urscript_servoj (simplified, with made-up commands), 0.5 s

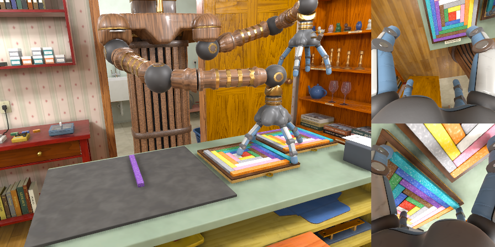R joints -8 77 -84 66 76 -90 72, 662 255 28, 0 0 -100, 100 4 0, 195, tips 0 -120 173, 140 0 161, 0 122 172, -140 0 161. L joints 97 103 -76 118 108 -96 148, 465 553 297, 0 0 -100, 57 -82 0, 195, tips 0 110 179, 110 0 179, 0 -110 179, -110 0 179. Torso joints 318. Camera 1461 -349 418, -91 30 -27, 32 95 -4
right: servoj([-0.1483, 1.3486, -1.4648, 1.1606, 1.3223, -1.5718, 1.2594])
right: rq_move(0)
right: set_thumb([0.000, -0.120, 0.173])
right: set_index([0.140, 0.000, 0.161])
right: set_middle([0.000, 0.122, 0.172])
right: set_ring([-0.140, 0.000, 0.161])
left: servoj([1.6902, 1.8015, -1.3245, 2.0542, 1.8881, -1.6720, 2.5881])
left: rq_move(0)
left: set_thumb([0.000, 0.110, 0.179])
left: set_index([0.110, 0.000, 0.179])
left: set_middle([0.000, -0.110, 0.179])
left: set_ring([-0.110, 0.000, 0.179])
set_torso([0.318])

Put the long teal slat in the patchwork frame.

right: set_thumb([0.000, -0.129, 0.167])
right: set_middle([0.000, 0.134, 0.164])
